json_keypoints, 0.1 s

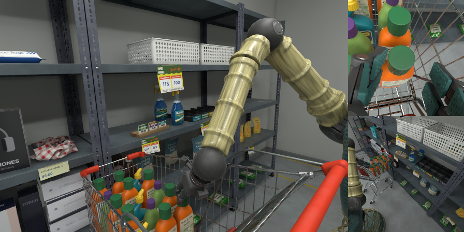R 739 -81 304, 17 -62 -77, -96 -28 0, 60. Base. Camera 809 528 709, -5 -98 -21, -100 6 -4
{"arm": {"points": [718.4, -7.0, 395.8, 777.7, -70.4, 303.8, 701.0, -92.3, 304.0]}, "base": [0.0, 0.0, 0.000]}

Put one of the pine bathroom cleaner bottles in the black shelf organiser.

{"arm": {"points": [711.9, 19.4, 361.3, 773.8, -63.0, 288.8, 699.7, -82.8, 288.6]}, "base": [0.0, 0.0, -0.001]}
